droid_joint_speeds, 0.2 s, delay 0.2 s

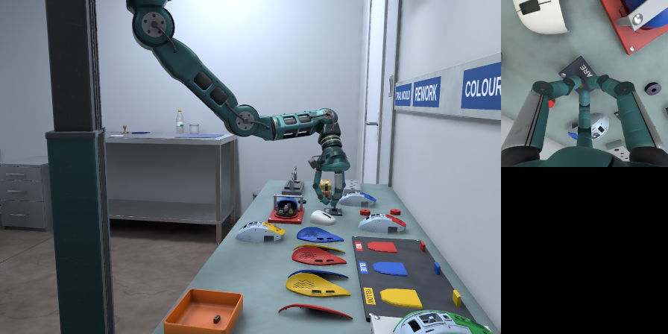R joints -2 39 58 -41 -97 -91, 582 -51 38, 0 0 -100, 2 100 0, 13, tips 0 -15 153, 12 7 152, -13 8 152. Torso joints 684. Base. Camera 75 -1167 325, 22 96 -15, 97 -23 0

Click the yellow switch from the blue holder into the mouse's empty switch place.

[0.00, 0.00, 0.00, 0.00, 0.00, 0.00, 0.96, 0.000, 0.027, 0.004, -0.021, -0.011, 0.005, 0.014, -0.013, 0.005, 0.000, 0.000, 0.000, 0.00]
